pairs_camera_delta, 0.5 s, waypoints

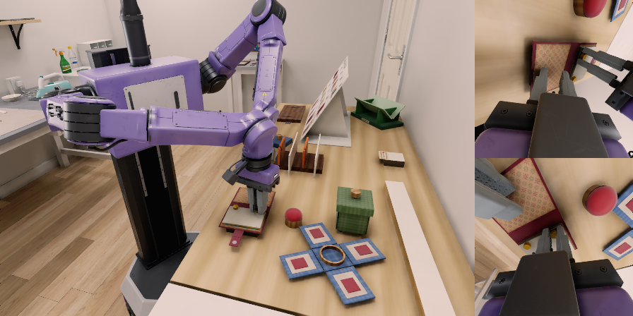R 53 124 736, 6 88 47, 83 22 -52, 13. L 49 83 815, -13 98 -18, -26 -21 -94, 25. Base. Camera 1303, -5 -88 -47

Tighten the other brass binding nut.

R: position x=+0 y=+1 z=-1 rotation rx=+3.5 ry=+62.5 rz=+34.0 grip=-13 | L: position x=+0 y=+4 z=+2 rotation rx=+0.9 ry=+0.1 rz=+0.2 grip=+1 | base forward=+0 left=+0 turn_left=+0.0
